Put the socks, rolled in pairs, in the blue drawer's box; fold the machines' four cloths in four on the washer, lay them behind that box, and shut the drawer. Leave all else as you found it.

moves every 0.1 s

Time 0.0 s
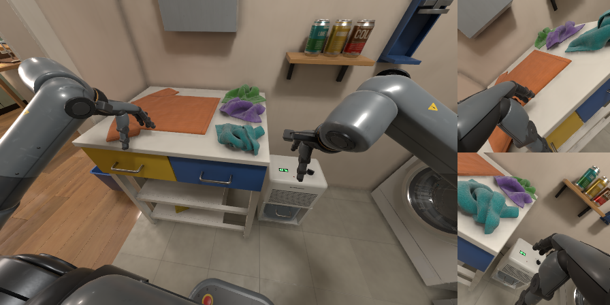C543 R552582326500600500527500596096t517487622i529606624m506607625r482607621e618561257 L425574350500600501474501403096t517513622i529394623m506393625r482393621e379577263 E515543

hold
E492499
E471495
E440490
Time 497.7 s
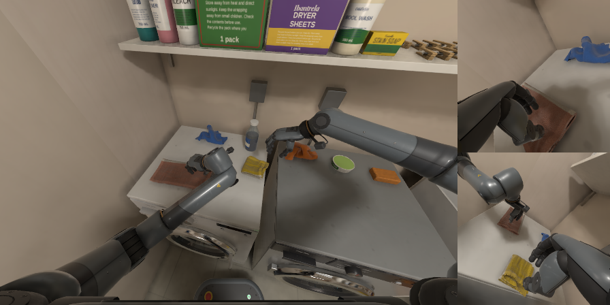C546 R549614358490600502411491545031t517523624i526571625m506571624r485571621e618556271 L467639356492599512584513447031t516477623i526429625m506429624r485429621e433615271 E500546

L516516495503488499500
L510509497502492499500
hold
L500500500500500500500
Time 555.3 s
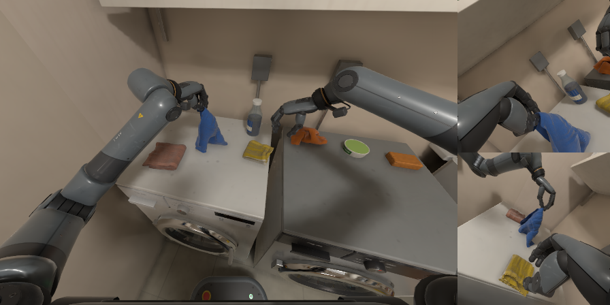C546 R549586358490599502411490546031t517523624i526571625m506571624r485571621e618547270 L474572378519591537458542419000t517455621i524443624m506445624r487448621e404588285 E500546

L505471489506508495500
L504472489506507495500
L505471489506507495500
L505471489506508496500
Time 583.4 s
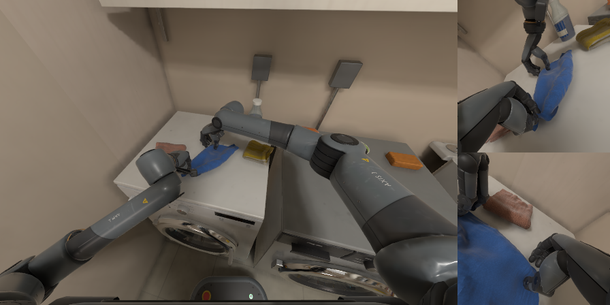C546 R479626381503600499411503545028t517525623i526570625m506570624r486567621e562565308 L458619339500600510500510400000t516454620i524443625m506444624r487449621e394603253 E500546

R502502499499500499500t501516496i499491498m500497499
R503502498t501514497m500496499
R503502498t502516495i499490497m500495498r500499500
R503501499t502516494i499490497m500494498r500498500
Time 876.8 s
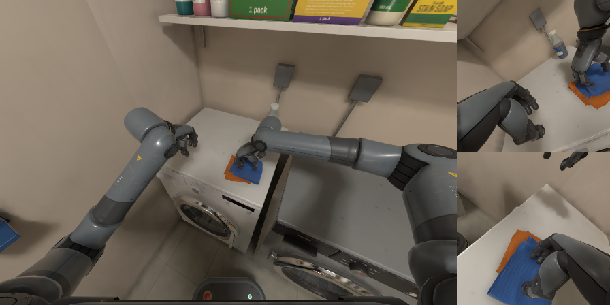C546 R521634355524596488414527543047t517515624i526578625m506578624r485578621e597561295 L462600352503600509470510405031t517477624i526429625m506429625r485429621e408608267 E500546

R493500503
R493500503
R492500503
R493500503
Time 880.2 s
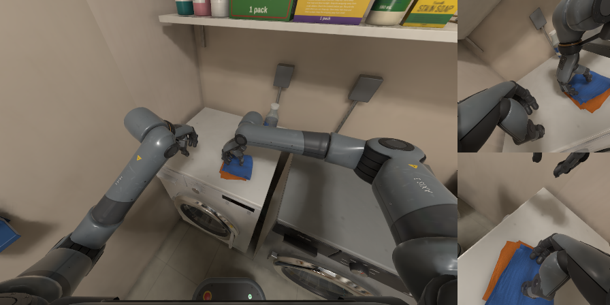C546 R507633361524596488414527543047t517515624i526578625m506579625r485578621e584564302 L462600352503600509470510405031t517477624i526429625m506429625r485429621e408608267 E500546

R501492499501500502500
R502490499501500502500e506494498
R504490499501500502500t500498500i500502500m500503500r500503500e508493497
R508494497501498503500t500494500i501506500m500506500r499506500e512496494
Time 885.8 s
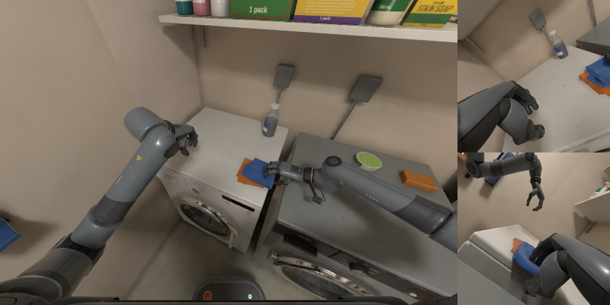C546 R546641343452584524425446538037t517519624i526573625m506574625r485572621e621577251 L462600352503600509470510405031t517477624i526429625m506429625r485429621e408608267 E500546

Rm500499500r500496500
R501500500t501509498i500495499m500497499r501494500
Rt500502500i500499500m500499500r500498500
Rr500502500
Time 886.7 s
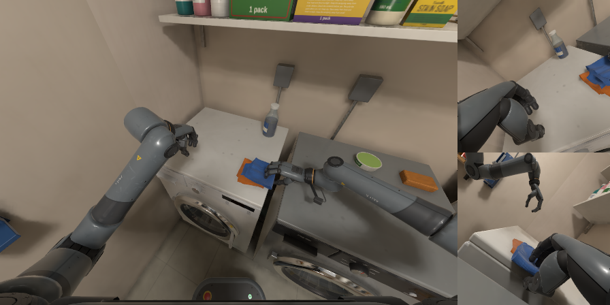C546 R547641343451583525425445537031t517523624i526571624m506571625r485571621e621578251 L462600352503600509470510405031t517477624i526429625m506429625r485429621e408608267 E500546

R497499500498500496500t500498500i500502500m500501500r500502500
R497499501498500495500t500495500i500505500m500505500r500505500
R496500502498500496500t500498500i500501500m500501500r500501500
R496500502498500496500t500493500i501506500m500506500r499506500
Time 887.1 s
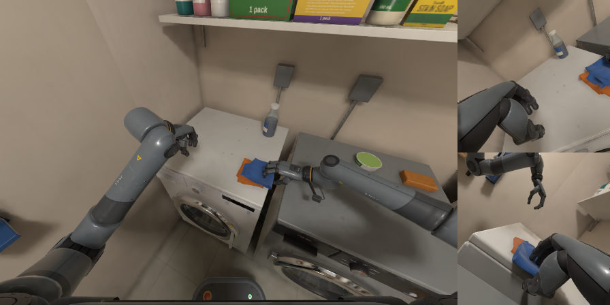C546 R546641343456587522422451539039t517519624i526575625m506575625r485575621e622574254 L462600352503600509470510405031t517477624i526429625m506429625r485429621e408608267 E500546

R495500501498500496500t500499500i500501500m500502500r500501500
R495500501498500495500t500494500i501506500m500508500r499506500
R496500502497500495500t500499500i500501500m500502500r500501500
R495500502497500495500t500493500i501507500m500507500r499506500
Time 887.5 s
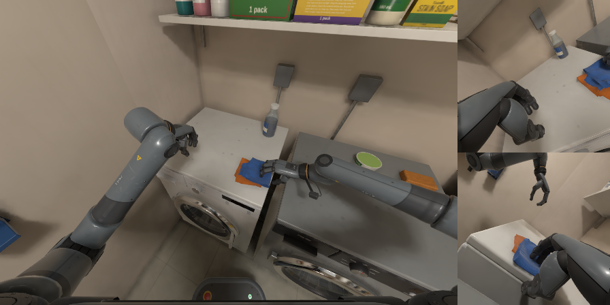C546 R544641344462591519419458541049t517515624i526579625m506580625r485579621e621570258 L462600352503600509470510405031t517477624i526429625m506429625r485429621e408608267 E500546

R496500502498500495500t500492500i501508500m500509500r499507500
R498500501i501509500m500510500
Ri501506500m500507500
Ri500501500m500501500
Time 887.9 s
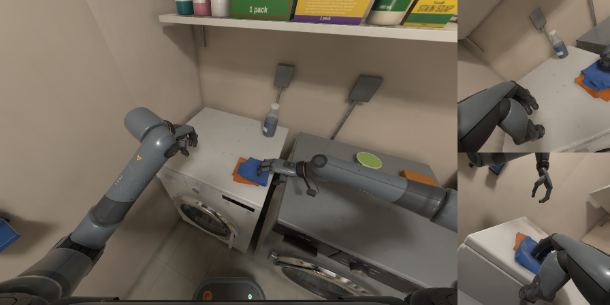C546 R543641344466593517417462541065t517507624i527588625m506590625r484586621e621567260 L462600352503600509470510405031t517477624i526429625m506429625r485429621e408608267 E500546

Ri500499500m500497500
Ri500498500
hold
hold
R500498500501500502500r500501500
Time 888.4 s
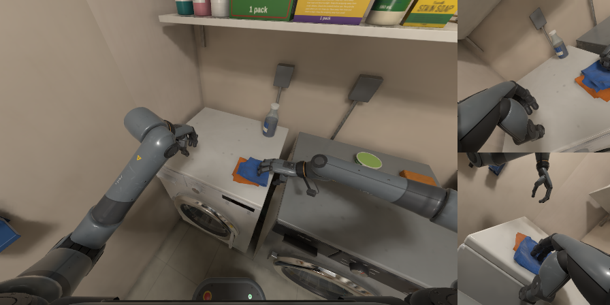C546 R543641344466592517417462541064t517507624i527587625m506587625r484586621e621567260 L462600352503600509470510405031t517477624i526429625m506429625r485429621e408608267 E500546

R500497500501500503500t500497500i500503500m500503500r500504500
R499497500500500501500
R497498501499500498500t500497500
R496499502499500497500t500496500i500504500m500504500r500504500
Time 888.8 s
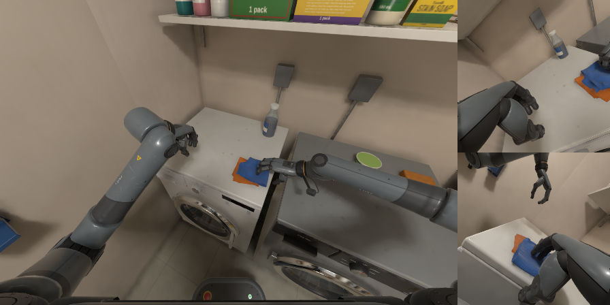C546 R542640345466592517417462541069t517504624i527589625m506590625r484590621e621567260 L462600352503600509470510405031t517477624i526429625m506429625r485429621e408608267 E500546

R496500502499500497500
R497500501499500497500t500494500i501505500m500505500r500505500
R497500501499500497500t500496500e498490509
Re499494505
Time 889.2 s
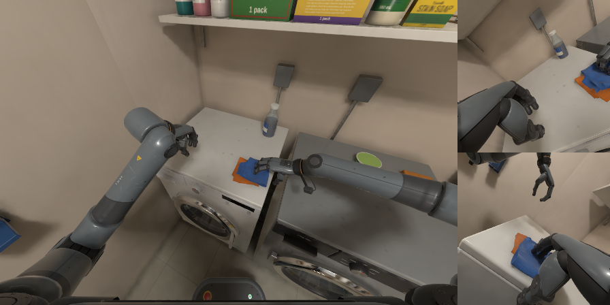C546 R541640346470594516416466542080t516498624i528595625m506595625r483595621e621564263 L462600352503600509470510405031t517477624i526429625m506429625r485429621e408608267 E500546

Ri500501500
hold
hold
R499500500499500499500t500499500
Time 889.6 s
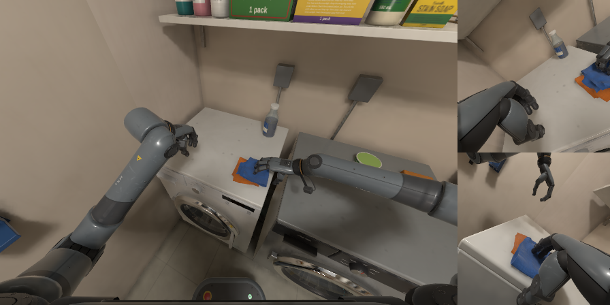C546 R541640345470594516416466542081t516498624i528595625m506595625r483595621e620564263 L462600352503600509470510405031t517477624i526429625m506429625r485429621e408608267 E500546

R498500500498500498500t501501500i500499500m500499500r500497500
R497500501499500498500t501501500i500500501m500501500r500498500
R497500501499500498500t500498500i500502500m500503500r500502500
R497500502499500498500t500494500i501506500m500506500r499508500
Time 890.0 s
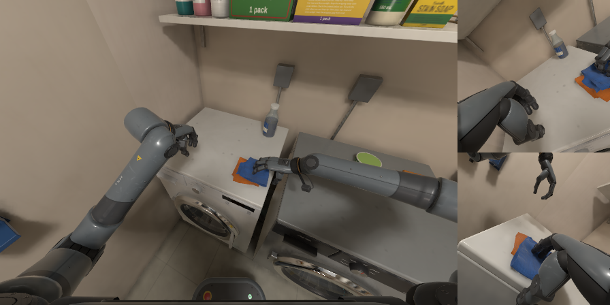C546 R540640346473595514415470543083t517497624i528596625m506597625r483595621e620562265 L462600352503600509470510405031t517477624i526429625m506429625r485429621e408608267 E500546

R497500502499500498500
hold
hold
hold
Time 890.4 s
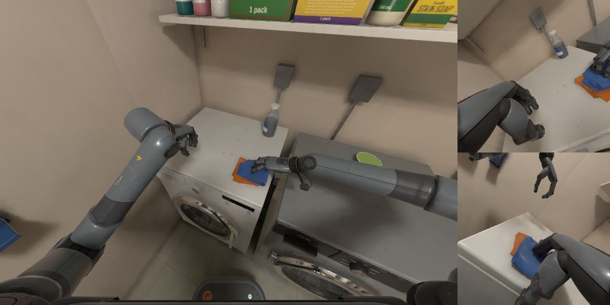C546 R539640346474596513415471543092t517492623i529601625m506601625r483601621e619562267 L462600352503600509470510405031t517477624i526429625m506429625r485429621e408608267 E500546

R498500500500500499500t500498500i500502500m500502500r500502500
R497500501499500498500t500498499i500502499m500503500r500503500
R496499501499500497500t500496499i500503499m500505500r500504500
R496499502499500497500
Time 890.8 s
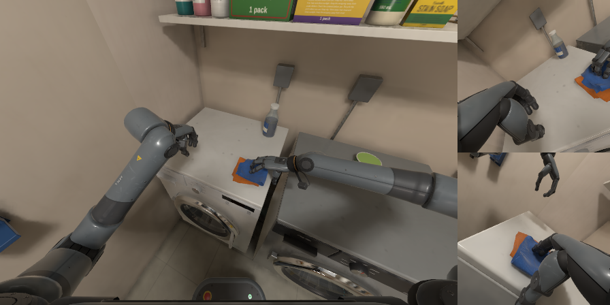C546 R538640347477597512414474543096t517489622i529601625m506604625r482605621e619561268 L462600352503600509470510405031t517477624i526429625m506429625r485429621e408608267 E500546

Rm500502500
hold
hold
hold
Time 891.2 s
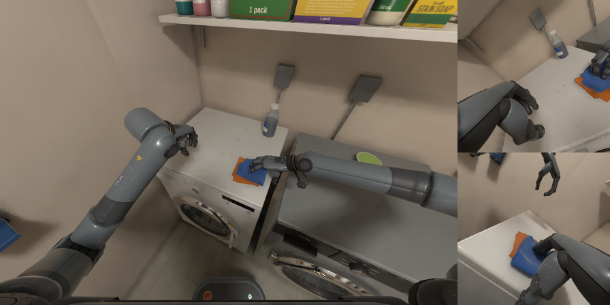C546 R538640347478597512413475543096t517488622i529603624m506605625r482605621e618560269 L462600352503600509470510405031t517477624i526429625m506429625r485429621e408608267 E500546

R501497499500500501500i500502499m500501500r500501500
R502496499501500503500t500502501i500499501m500498500r500498500
R503497498502500504500m500499500r501494500
R504499498502500504500t500508502i500496501m500497500r501493500
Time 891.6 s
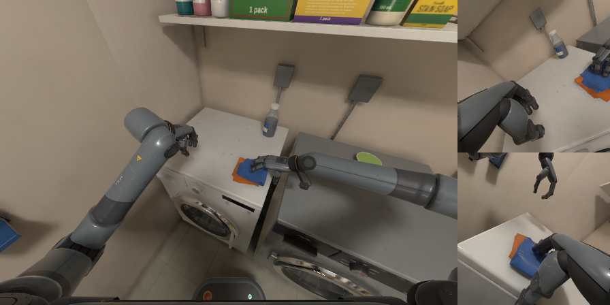C546 R538639346474596514415471543096t517490623i529602625m506604625r482602621e619561267 L462600352503600509470510405031t517477624i526429625m506429625r485429621e408608267 E500546

R505501498502500503500t500505501i500497500m500496500r500498500
R504503498t500504501i500497500m500496500r500498500
R502504499m500496500
R500504500499500498500t500503501i500499500m500499500r500495500
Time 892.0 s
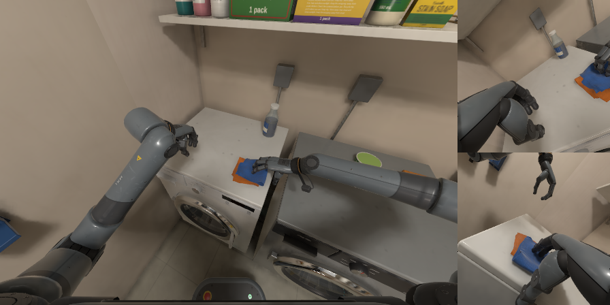C546 R540640346472595515415469543088t517495624i528598625m506600625r483599621e620563265 L462600352503600509470510405031t517477624i526429625m506429625r485429621e408608267 E500546

R500505500498500497500t500498500i500500499m500499500r500499500
R500504500t500498500i500499500r500498500
R501503499t500505501i500495501m500497500r500496500
R503501498501500501500t500502500i499495501m500495500
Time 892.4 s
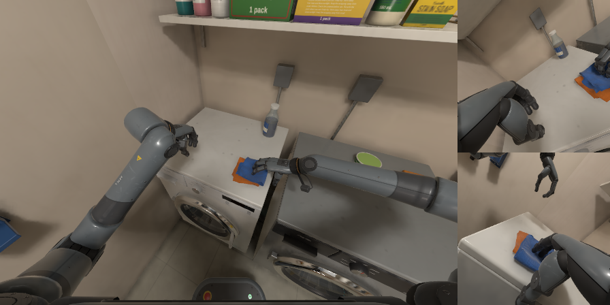C546 R540641346474596514415471543085t517497625i528597625m506599625r483595621e620562266 L462600352503600509470510405031t517477624i526429625m506429625r485429621e408608267 E500546

R505501498501500503500t500507499i499495500r500496500
R506502498501500503500t500502499m500495500r500496500e502503494
R505502498502500503500t500507499i500496500m500495500r500496500e502503494
R504501499502500503500t500503500i500495500m500493500r500496500
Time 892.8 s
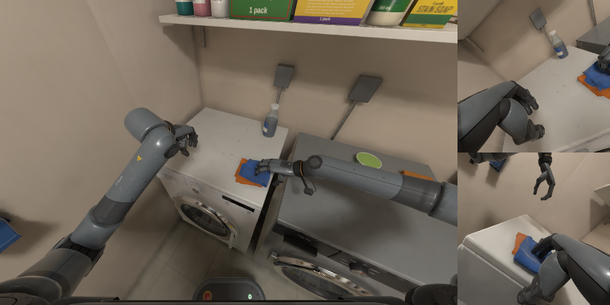C546 R542642345469594516416465542074t517503624i528593625m506594625r483591621e621564263 L462601352503600509470510405031t517477624i526429625m506429625r485429621e408608267 E500546

R504501498501500503500t500504500i499495500m500495500r500496500
R505501498501500504500t500504500i499493500m500493500r500495500
R505501498502500504500m500495500r500495500
R504501498502500504500t500503500i499495500m500495500r500495500
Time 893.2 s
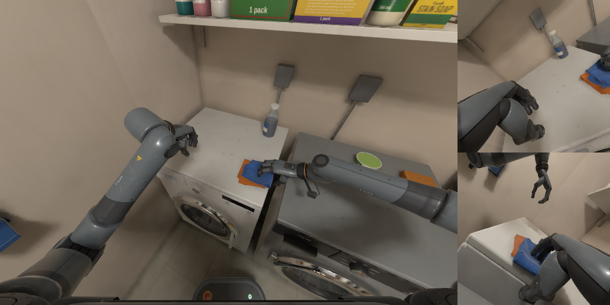C546 R544642344464591519418459541064t517507624i527587625m506588625r484585621e621567260 L462600352503600509470510405031t517477624i526429625m506429625r485429621e408608267 E500546

Rt500503500i500495500m500495500r500496500
R501500500t500503500i500495500m500495500
Rt500503500
Ri500498500m500499500r500496500
Rt500509500i500495500m500497500r500495500
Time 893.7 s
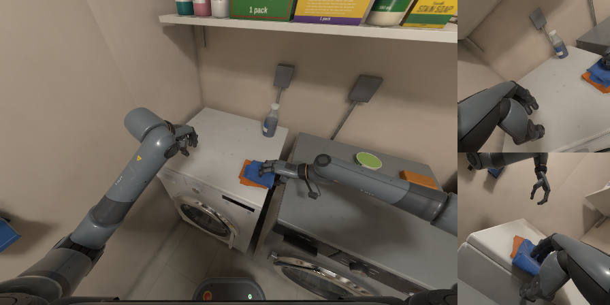C546 R544641344462591519419458541057t517510624i527583625m506584625r484582621e622569258 L462601352503600509470510405031t517477624i526429625m506429625r485429621e408608267 E500546

R501501499500500500500t499504500i500496500m500495500r500497500
R502502499501500502500t499503500i500496500
R504502498502500505500t500501500m500498500r500496500
R505502498503500506500t501508499i500494500m500497500
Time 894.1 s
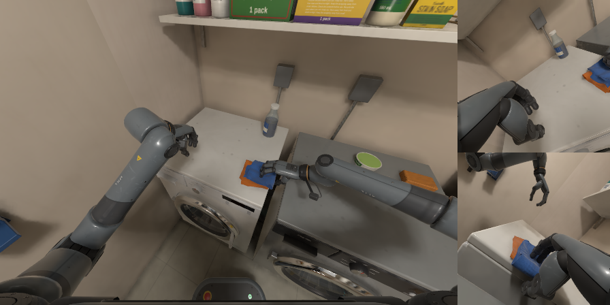C546 R545641344459589521421454540049t517515624i527580625m506582625r485579621e622571256 L462601352503600509470510405031t517477624i526429625m506429625r485429621e408608267 E500546

R505502498503500505500t500504500i500495500m500495500r500495500
R504501498502500505500t500504500i500495500m500494500r500496500
R504501499502500504500t499503500i500495500m500494500r500494500
R504500499502500504500i500495500m500494500
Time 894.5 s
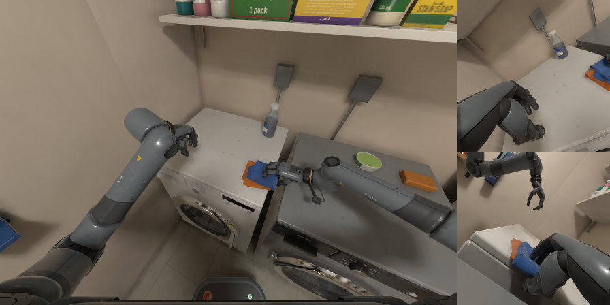C546 R546642343453585524424447538039t517520624i526576625m506577625r485574621e621576252 L462600352503600509470510405031t517477624i526429625m506429625r485429621e408608267 E500546

R504500498502500504500t500504500i499495500m500494500r501494500e497514490
R504500498502500504500t500503500i499494500m500494500r500495500e497515489
R504500499502500503500t500504500i499494500m500494499e497512491
R503500500501500502500t500501500i500498500m500498499r500496499
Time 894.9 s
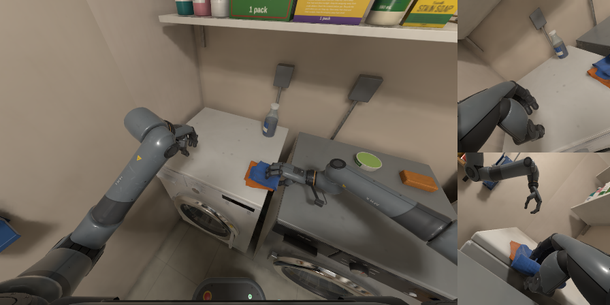C546 R548641342448581527427442536030t517524624i526570625m506571625r486568621e620582248 L462600352503600509470510405031t517477624i526429625m506429625r485429621e408608267 E500546

Rt501509498i500494498m500496498r500496499
R500501500t502516495i499490497m500494498r500496500
Rt502519495i499489497
Rt501513496m500495499
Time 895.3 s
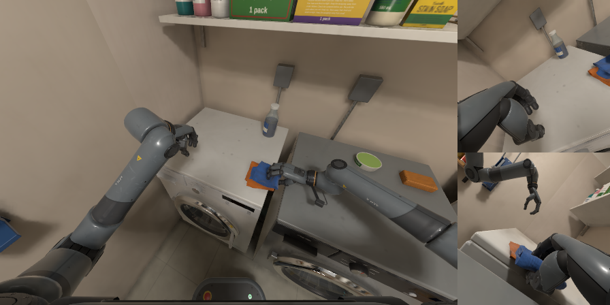C546 R548641342447580527428441536012t518537621i525564623m506566623r486564621e620583248 L462601352503600509470510405031t517477624i526429625m506429625r485429621e408608267 E500546

Rt500507498r500498500
Rt500501500i500496499m500497500r500497499
Rt500496501i500498500m500499500
Rt500496501r500497499
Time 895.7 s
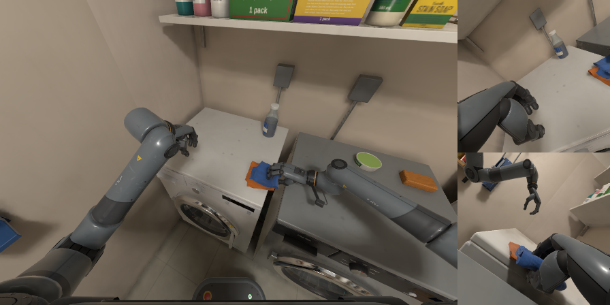C546 R548641342447580527428441536013t518535621i525564624m506566624r486563621e620583247 L462601352503600509470510405031t517477624i526429625m506429625r485429621e408608267 E500546

Rt500498501m500498500r500497500
Rt500498501i500499500m500499500
Rt500498501
Rt500498501i500500501
hold
Rt500499500
Rr500497499
R501502500t500504499i500497499m500498500
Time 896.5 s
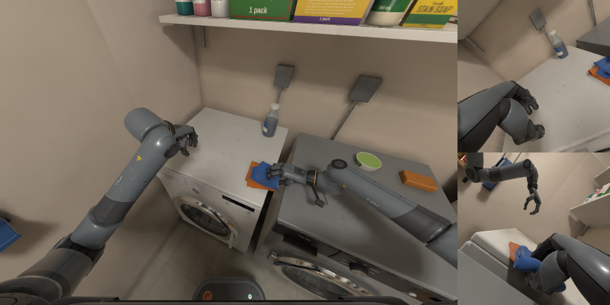C546 R548641342447580527428441536018t517530623i525564625m506565624r486562621e620583248 L462600352503600509470510405031t517477624i526429625m506429625r485429621e408608267 E500546

R502501499t501512497i499493498m500496499
R502500499500500500500t501514496i499492498m500495499
R503499499500500501500t501513496i499492498m500495499
R503499499500500502500t501511496i499491497m500495498r500497500e498507495
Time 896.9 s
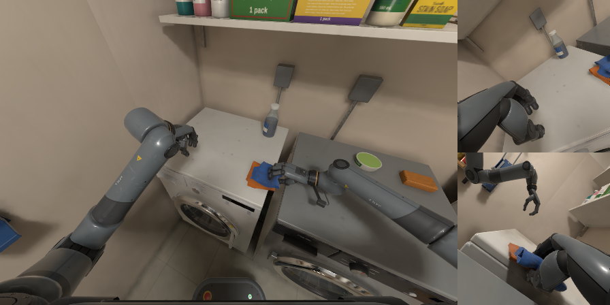C546 R549640342446580527429440536007t517539621i525562624m506563624r486561621e620583247 L462601352503600509470510405031t517477624i526429625m506429625r485429621e408608267 E500546

Rt501511496i499490497m500495498
Rt501511496i499490497m500495498r500497500
R500500500t502512496i499490497m500495499
Rt502513495i499489496
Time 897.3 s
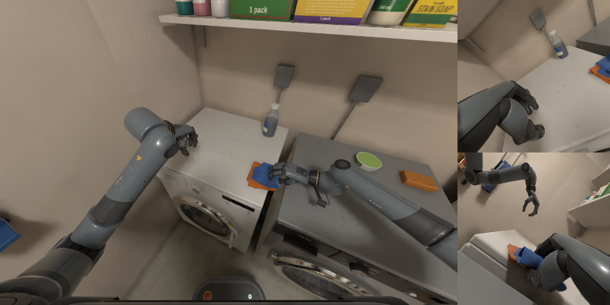C546 R549639342445579528429439536005t517540621i525561624m506562624r486560622e620584246 L462600352503600509470510405031t517477624i526429625m506429625r485429621e408608267 E500546

Rt502514494i499488496m500494498r500497499
Rt502514495
hold
Rm500494498r500496499
Rt502515494i499487496m500493498
hold
Rr500495498
hold
Ri499486495m500493497
Rt502516494
R500499499r500497499
R500495499
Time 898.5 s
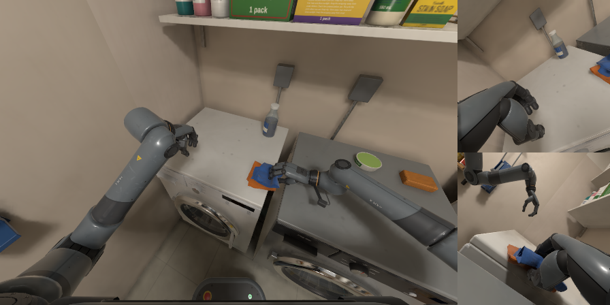C546 R549639342445579528429439535004t517540621i525561625m506561624r486558621e620584245 L462600352503600509470510405031t517477624i526429625m506429625r485429621e408608267 E500546

R499490500
R498486501
R495484502500500499500r500497499e502494500
R491482504499500498500m500493498e502493504
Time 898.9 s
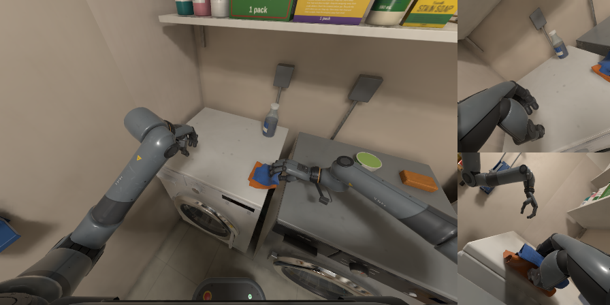C546 R548634342446580527429440536003t517541621i525560625m506561624r486557621e621581245 L462600352503600509470510405031t517477624i526429625m506429625r485429621e408608267 E500546

R488481505498500496500e503487510
R485481507498500495500t501500501i500496499m500499500r500498500e504481514
R482481508498500496500t501509497i499492497m500496498e503479518
R481481508498500496500t502517493i499487495m500494497e501480520
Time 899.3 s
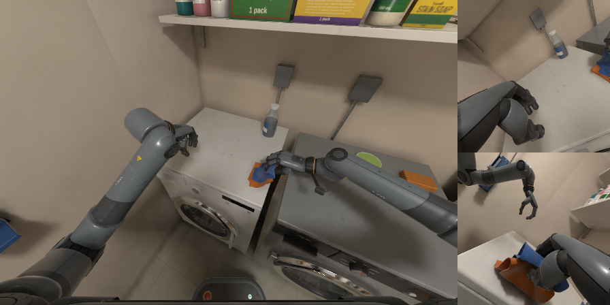C546 R542626345451584525425445538004t517539622i525560624m506560625r487556621e622574251 L462601352503600509470510405031t517477624i526429625m506429625r485429621e408608267 E500546

R485485506498500496500t500495501i500501500m500495500r500496500
R493493503t500498501i500499500m500499500r500499500
Rt501507498i500494498m500497498
Rt502519493i499489496m500496497
